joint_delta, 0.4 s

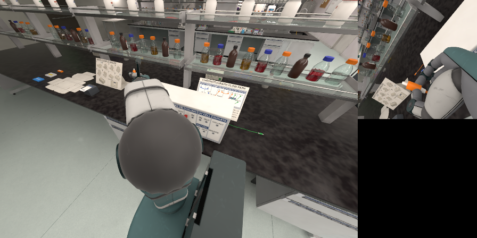R joints 46 -15 128 -6 118, 441 -357 1314, 97 -23 3, -18 -83 -54, 0, tips 16 37 105, 18 58 107, 6 45 62. Torso joints 642. Base. Head -66 46. Camera -27 100 1595, 29 -64 -72, -91 -41 0

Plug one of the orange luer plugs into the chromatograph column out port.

R434512458532521500t502515491i503484490m500500500 B500500500 E501500
